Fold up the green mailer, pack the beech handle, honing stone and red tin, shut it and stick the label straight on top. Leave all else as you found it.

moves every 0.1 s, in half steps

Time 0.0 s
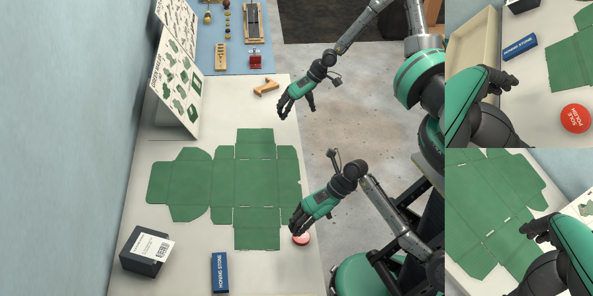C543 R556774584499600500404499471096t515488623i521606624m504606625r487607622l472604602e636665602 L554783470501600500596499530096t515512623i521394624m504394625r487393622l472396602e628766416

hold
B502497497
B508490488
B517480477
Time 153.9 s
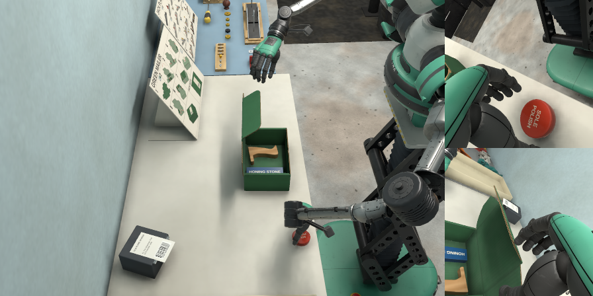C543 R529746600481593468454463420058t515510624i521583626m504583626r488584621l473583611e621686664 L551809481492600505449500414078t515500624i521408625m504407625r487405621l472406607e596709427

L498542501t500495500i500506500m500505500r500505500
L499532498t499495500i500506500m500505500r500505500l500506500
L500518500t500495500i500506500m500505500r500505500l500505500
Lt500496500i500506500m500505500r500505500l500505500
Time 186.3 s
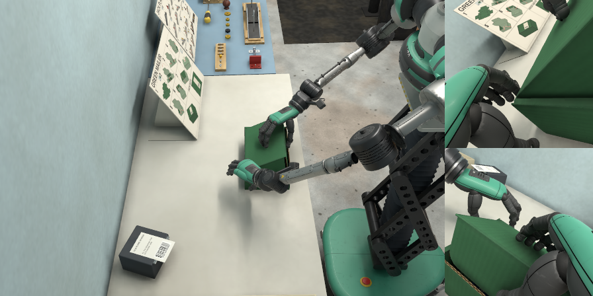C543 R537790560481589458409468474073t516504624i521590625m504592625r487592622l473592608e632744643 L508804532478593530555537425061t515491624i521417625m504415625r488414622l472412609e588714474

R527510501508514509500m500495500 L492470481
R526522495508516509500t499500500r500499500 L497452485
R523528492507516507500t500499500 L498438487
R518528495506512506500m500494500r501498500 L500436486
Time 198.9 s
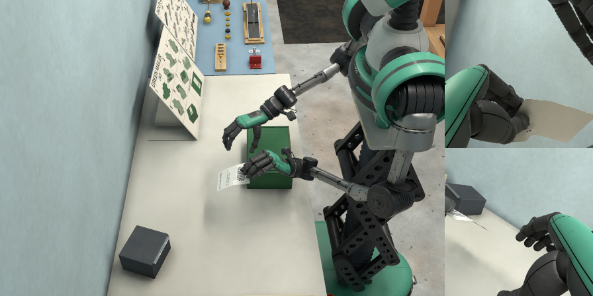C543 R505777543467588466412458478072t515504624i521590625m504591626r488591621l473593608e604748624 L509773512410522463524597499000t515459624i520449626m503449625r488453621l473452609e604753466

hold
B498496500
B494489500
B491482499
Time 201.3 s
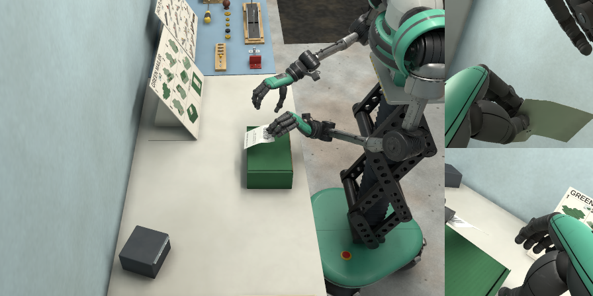C543 R531777595466588467411458479058t515510624i521583625m504584626r488584621l473585609e631748674 L532778563409521464523597498000t515459624i520449626m503449625r488453621l473452609e627754519

R497500495504492499500t500511500i500488500m500488500r500488500l500488500 L511534498500500493500
R492502488511482498500t500510500i500490500m500489500r500489500l500490500 L524532496500500486500
R484502479518466495500t500508500i500495500m500494500r500495500l500496500 L528530496499500484500
R480504473526452492500t500503500i500497500m500496500r500497500l500498500 L528528498498500482500
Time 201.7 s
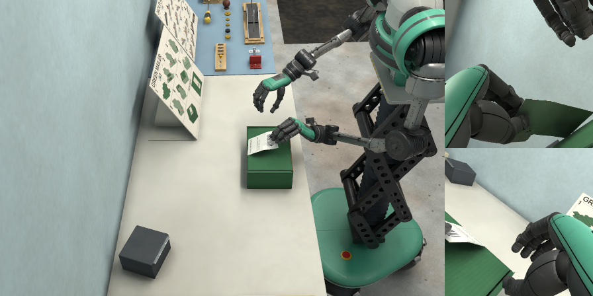C543 R529778592472591469415462464032t515523624i521569625m504570626r488570621l473572609e621745679 L536785563411528464530595498000t515459624i520449626m503449625r488453621l473452609e630754519

R473506467533440492500t500499500 L522524500500500481500
R470508462539428491500t501505499i500496499m500497499 L519524500498500479500
R464510457546418486500t500502500i500499500m500499500r500499500e354420457 L515520497498500479500e514498488
R461508452549414487500i500501500e369432419 L512516497500498481500e511498488
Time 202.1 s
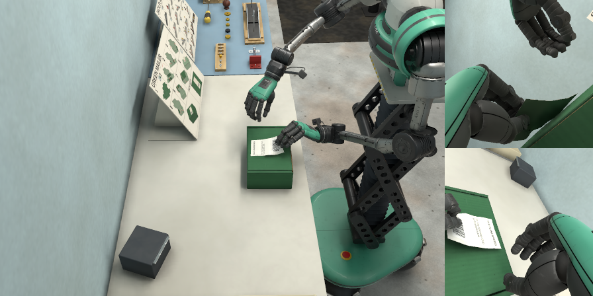C543 R524780585491599488442485420026t515526624i521567625m504567625r488569621l473571609e592730678 L541791563416540463544590497000t515459624i520449626m503449625r488453621l473452609e635754517

R476500463531438492500m500501500 L508510497499500488500
R492496484512474497500
R502498499502496499500
hold
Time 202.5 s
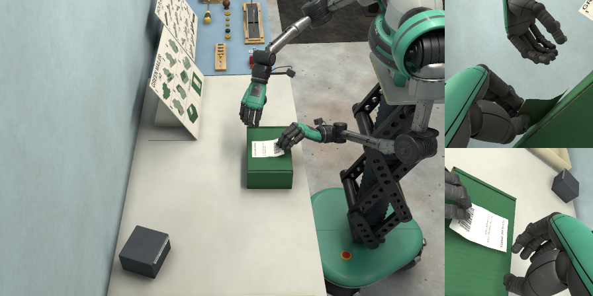C543 R520780581497600501466499406028t515525624i521568625m504568625r488569621l473571609e582724668 L542792562418544463549587497000t515459624i520449626m503450625r488452621l473452609e635754516

R501498502
hold
hold
Lt501487496i500511496m501504498r500502499
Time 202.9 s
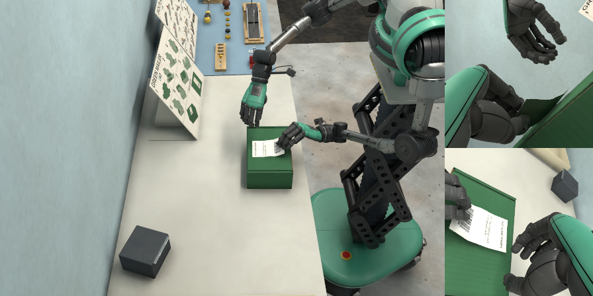C543 R521780581497600500466499406028t515525624i521568625m504568625r488569621l473571609e582724669 L542792563418544463548587497000t515459624i520449626m503450625r488452621l473452609e635754516

hold
R500498500
hold
hold
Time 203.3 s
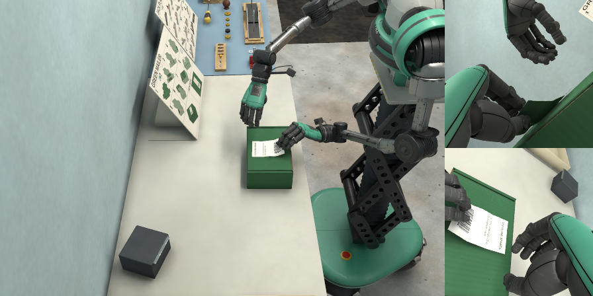C543 R521780581497600500466499406028t515525624i521568625m504568625r488569621l473571609e582724669 L542792563418544463548587497000t515460624i522449626m504449625r487453621l473452609e635754516

R503510450t500498500i500502500m500502500r500502500l500502500
R506520405
R510526402l500501500
R510530431
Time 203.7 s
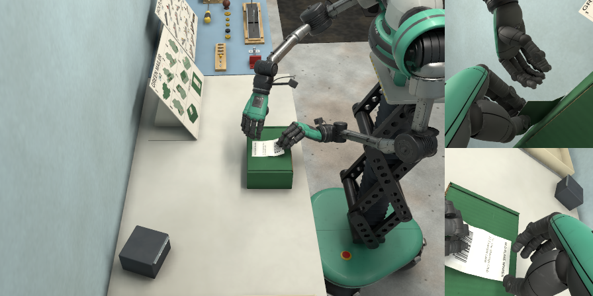C543 R522784567497600500466499406032t515524624i521570625m504570625r488571621l473573609e579726657 L542792563418544463548587497000t515460624i522449626m504449625r487453621l473452609e635754516

R508534466
R511534491 Lt501486495r501502499
R508532502 L499500503
R506526501
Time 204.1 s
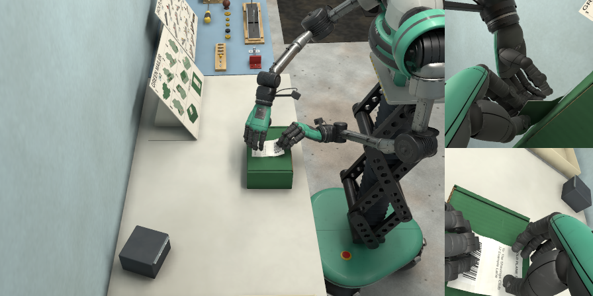C543 R523791563497600500466499406032t515523624i521570625m504570625r488571621l473573609e580729652 L542792563418544463548587497000t516460624i522449626m504449625r488453621l473452609e635754516

R504522499
R502520499
R500518500
R501518502
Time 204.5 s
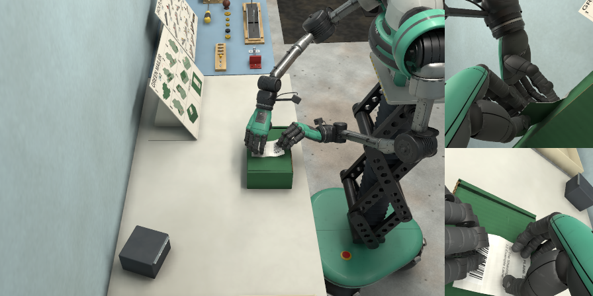C543 R524794562497600500466499406032t515523624i521570625m504570625r488571621l473573609e581730651 L542793563418544463548587497000t516460625i522450626m504449625r488454620l473452609e635754516

R501518502
hold
hold
hold
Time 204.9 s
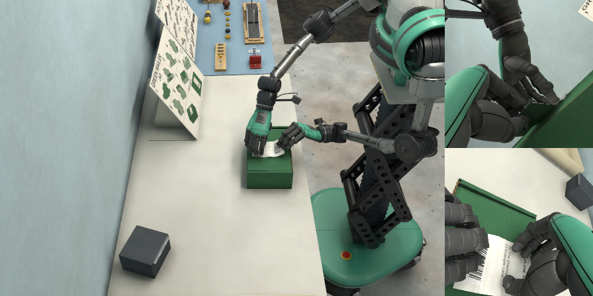C543 R524795562497600501466499406033t515523624i521570625m504570625r488571621l473573609e581730651 L542793563418544463548587496000t516461625i522450625m504449625r488453621l473452609e635754516

Le484498491
Rt500501500 Le467494483
Le460492479
L500498500502500499500t500485494i498508497e459492482
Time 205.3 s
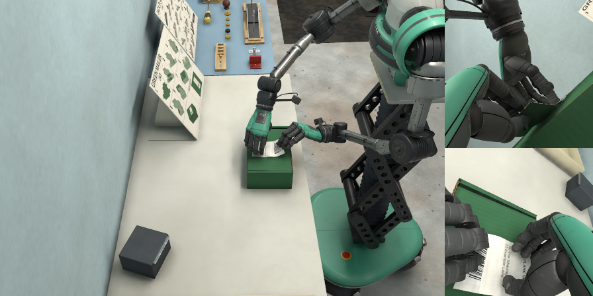C543 R524795562497600501466500406033t515523624i521570625m504570625r488571621l473573609e581730650 L542793563418544463548588496000t516461625i522450625m504449625r488453620l473452609e630753513

Ri500501500 Le472494487
Rt500504500i500499500m500499500 L499498498
Rt500509499i500496500m500498500
Rt501513498i499494499m500497499
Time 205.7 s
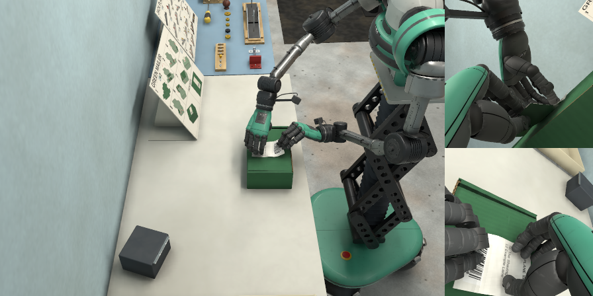C543 R524795562497600501466500406031t515523624i521569625m504569625r488571621l473573609e581730651 L542793563418544463549587497000t515461625i520451625m504449625r488453620l473452609e626752512

Rt501511498
Rt501506499i500499500m500500499
Rt501500500i500502500m500501500 L500500500e513504506
Rt501498501i500503501m500502501 Le528506513
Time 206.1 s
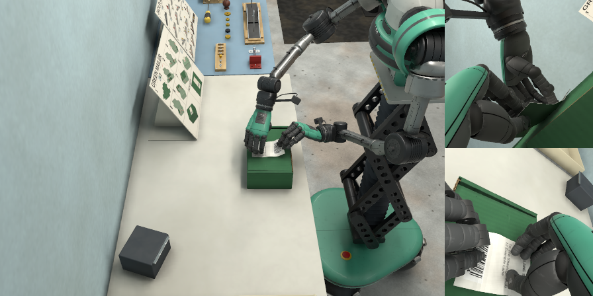C543 R524795562497600501466499406021t514530622i521565624m504568624r488571621l473573609e581730651 L542792563418544463549587497000t515461624i520451625m504449625r488454620l473452609e627752512

Rt501497501 Le537508516
Rt501496502i500503501 Le533506517
hold
Rt501496501m500501500 L499500498
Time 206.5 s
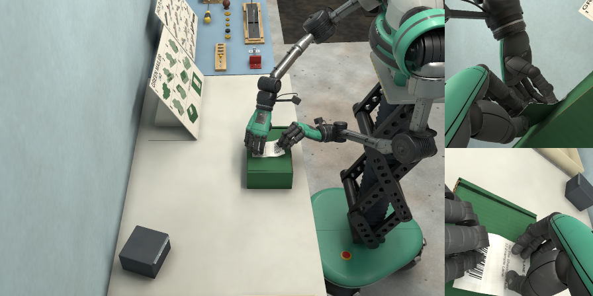C543 R524795562496600500466499406024t514529623i521567625m504569625r488571621l473573609e581730651 L542792563418544463549587497000t515461624i520451625m504449625r488454620l473452609e633753515

hold
Rt501496501i500502500
Rt501496501
hold
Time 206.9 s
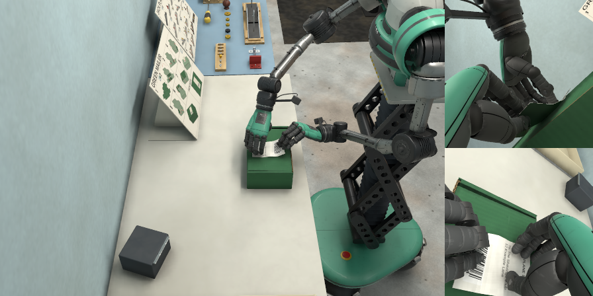C543 R524795562496600500466499406025t514529623i521568625m504570625r488571621l473573609e581730651 L542792563418544463549587497000t515461624i520451625m504449625r488454620l473452609e633753515

Le476496489
Rt501495501 Li500507497m500503498r500502499e453492480
L498500501e443488480
Le443488483
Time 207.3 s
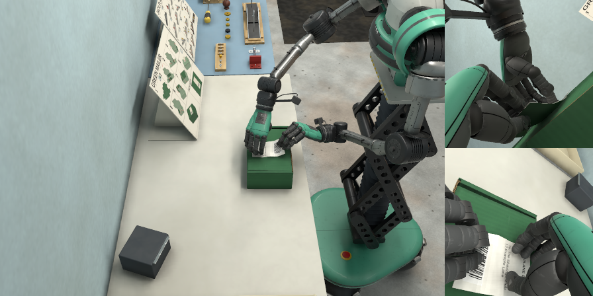C543 R524795562496600500466499406026t514529623i521569625m504570625r488571621l473573609e581730651 L542792563418544463548587497000t515460624i521450625m504449625r488454620l473452609e625752512

Le443486487
Le444484492
Le443482494
Le448482498
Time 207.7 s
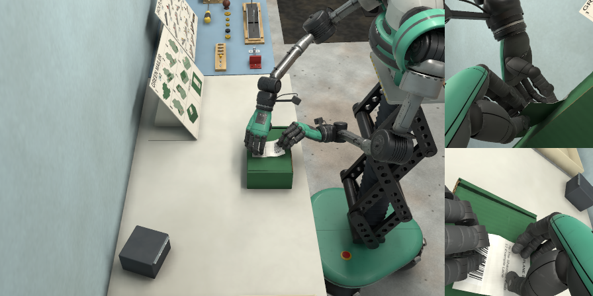C543 R524795562496600500466499406026t514528623i521569625m504570625r488571621l473573609e581730651 L542792563418544463548587497000t515460624i521450625m504449625r488454620l473452609e613748509

hold
Rt502496501
Lt501485495r501503499
hold
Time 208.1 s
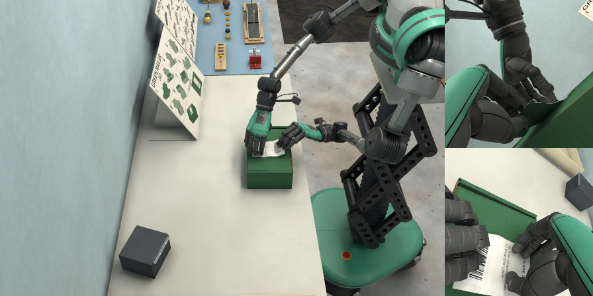C543 R524795562496600500466499406026t514528623i521569625m504570625r488571621l473573609e581730651 L542792563418544463549587497000t515460624i521450625m504449625r488454620l473452609e610747509

Rt502497501
Rt502498501i501500500 Lt501491497i499505498m500502499r500501499
L497496502501500497500t500498500i500501500m500501500r500500499
R502514503 L498494504499500496500t500501500i500499500m500499500r500499500l500499500
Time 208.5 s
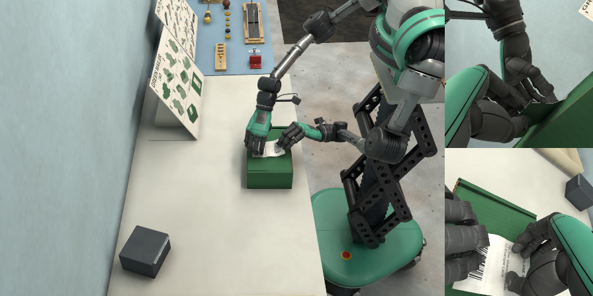C543 R524795562496600500466499406026t514528623i521569625m504570625r488571621l473573609e581730651 L542792563419545463549587497000t515461625i521449626m504449625r488454620l473452609e610747509

L498492504498500494500t500501500i500499500m500498500r500498500l500498500
R502516503 L499494503500500493500t500502499i500495501m500497500r500498500l500497500
R502516503500500500500 L501494502500500493500t500501499i500494501m500497500r500497500l500497500
L501494502500500493500t500506499i501487501m500492500r500489501l499491500
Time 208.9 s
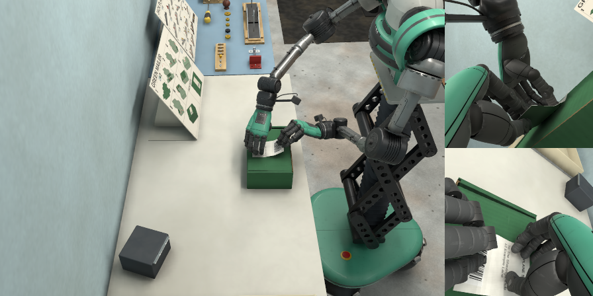C543 R524795562496600500466499406026t514528623i522568625m504569625r488571621l473573609e581730651 L542791563421549463553584496002t515465625i521450626m504446625r488452620l473449609e610746508

L503494501t500507499i500488500m500492500r500488501l499488500
L504496499499500496500t500506499i500491499r500490501l500491500
Rt501499501 L512496499499500496500i500496499r500494501l500494500
Ri499500500 L520496501t498501499e501498494
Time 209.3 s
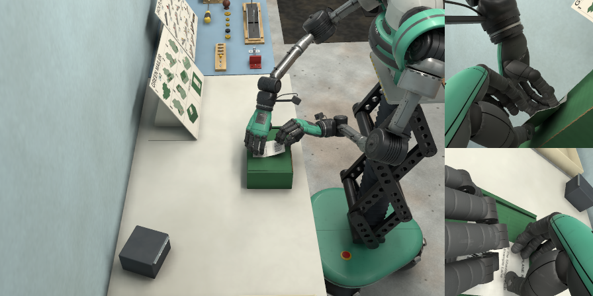C543 R524795562496600500466498406026t515528623i522568625m504569625r488571621l473573609e581730651 L542790563422551463556583496020t518473624i521438625m504438625r488439621l472437609e610746506

L532498501t497500499l500498500
Rt500499501 L538498499501500497500t496499499
Rt499498501i500501501 L542498498e528506488
Ri500502501 L538494475498500497500t498498500e536500471
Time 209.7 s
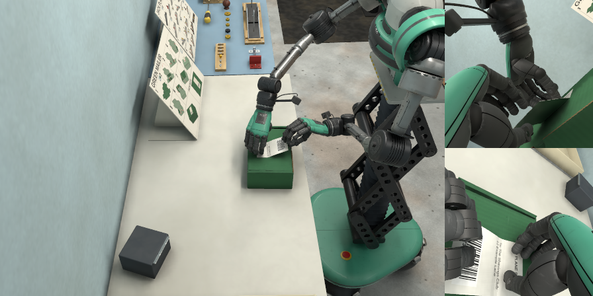C543 R524795562496600500466498406025t517528623i521568625m504569625r488571621l473573609e581730651 L549790563423552463557582496019t514472623i521438625m504438625r488437621l472435609e613746505

Rt499497501 L526490420499500496500t501497501e533474427
Rt499496501 L516484369500500493500e529442392
L507482340500500493500e527416381
L501482331499500496500e527402389
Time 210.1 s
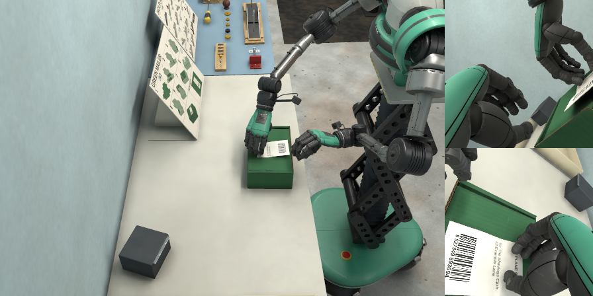C543 R524795562496600499466498406025t516528623i521567625m504570625r488571621l473573609e581730651 L554787539426556463561579496017t515469624i521438625m504438625r488437621l472435609e619735484

L499482335499500496500e528396405
L498482341498498494500e529396421
L497482339498498494500e528396438
L497484339e527398451
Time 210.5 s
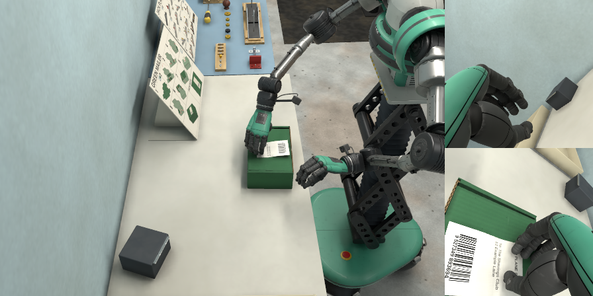C543 R524795562496600500466498406025t516528623i521567625m504570625r488571621l473573609e581730651 L553783504428558463564577496016t515469624i521438625m504438625r488437621l472435609e625712467

L494484339499500496500
L494488365
L496492426
L498498479
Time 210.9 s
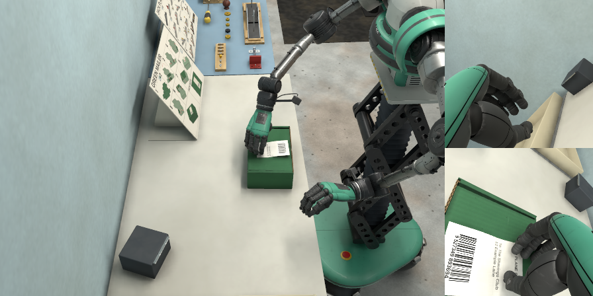C543 R524795562496600500466498406026t516528623i521567625m504570625r488571621l473573609e581730651 L553780477429560463566575496016t515469624i521438625m504438625r488437621l472435609e630697461

hold
hold
hold
hold
L496502501
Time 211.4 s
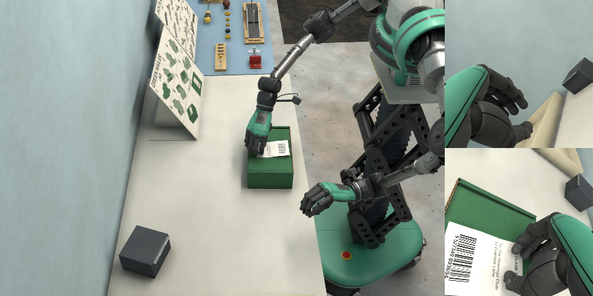C543 R524795562496600500466498406025t516528623i521567625m504570625r488571621l473573609e581730651 L553780478429560462566575496016t515469624i521438625m504438625r488437621l472435609e630697461

hold
hold
hold
R509496503
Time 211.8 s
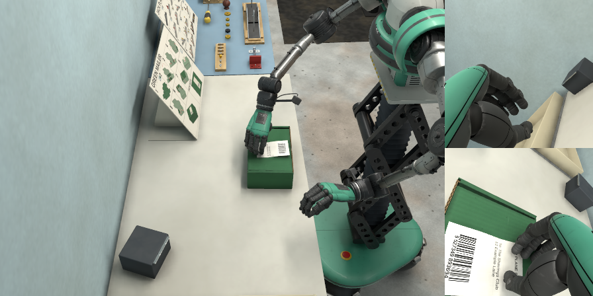C543 R524795562496600500466498406026t516528623i521568625m504570625r488571621l473573609e581730651 L553781478429560462566575496016t515469624i521438625m504438625r488437621l472435609e629697461

R518480505
R520480501
R523496502t499498500i500501500m500501500e503500515
R523518499499502503500e507506510
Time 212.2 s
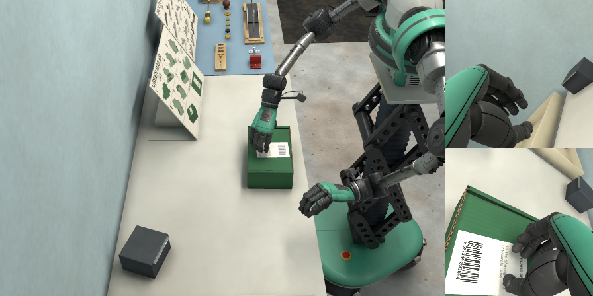C543 R528793563496600500466499406031t515524624i521570625m504570625r488571621l473573609e582730654 L552781478429560462566575496016t515469624i521438625m504438625r488437621l472435609e629697461

R519528500499504503500
R512522499
R506510501t501500500
R508494502t503500501
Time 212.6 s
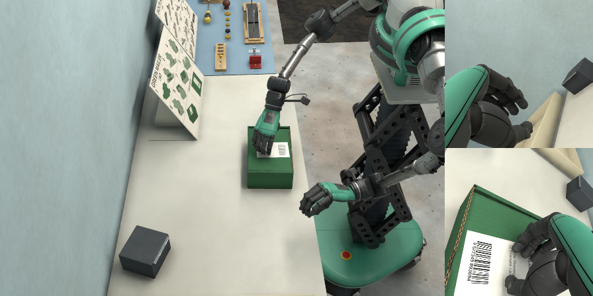C543 R531795562495600500464498407032t513524624i521570625m504570625r488571621l473573609e583732655 L552781478429560462566575496016t515469624i521438625m504438625r488437621l472435609e629697461

R513478501t504499501
R516476499 L500500500
R519492500t500500499
R519516500t499500500
